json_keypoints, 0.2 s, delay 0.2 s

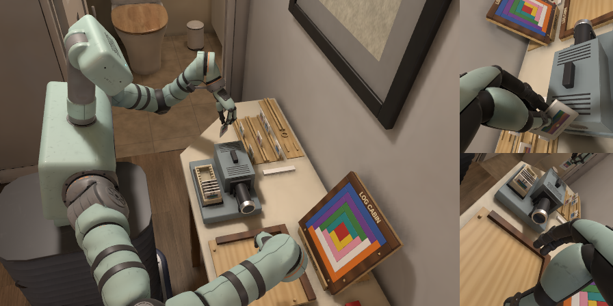R 442 -350 172, 0 0 -100, 18 98 0, 68, tips 13 -1 104, 18 80 105, 4 79 105. L 482 156 185, -4 -5 -100, -64 77 -2, 0, tips 13 -35 105, 18 -46 106, 3 -45 106. Base. Camera 206 -782 1013, 22 67 -71, 96 -26 5
{"right": {"points": [442.4, -350.4, 292.2, 434.6, -393.4, 172.0, 450.2, -306.6, 172.4], "thumb": [12.7, -1.0, 104.3], "index": [17.8, 80.0, 105.5], "middle": [3.7, 79.5, 105.4]}, "left": {"points": [486.4, 162.3, 304.7, 475.1, 163.5, 184.9, 487.9, 148.1, 185.2], "thumb": [12.8, -34.6, 105.4], "index": [18.4, -46.4, 105.7], "middle": [3.3, -45.4, 106.1]}, "base": [0.0, 0.0, 0.000]}

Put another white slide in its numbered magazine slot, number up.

{"right": {"points": [442.4, -350.5, 292.0, 434.6, -393.6, 171.9, 450.3, -306.5, 172.2], "thumb": [12.4, -1.9, 105.1], "index": [17.9, 80.4, 105.5]}, "left": {"points": [440.3, 78.8, 303.9, 427.8, 79.8, 184.1, 435.5, 61.3, 184.8], "thumb": [13.3, -45.0, 101.6], "index": [17.7, -40.0, 103.4], "middle": [3.4, -40.1, 103.6]}}
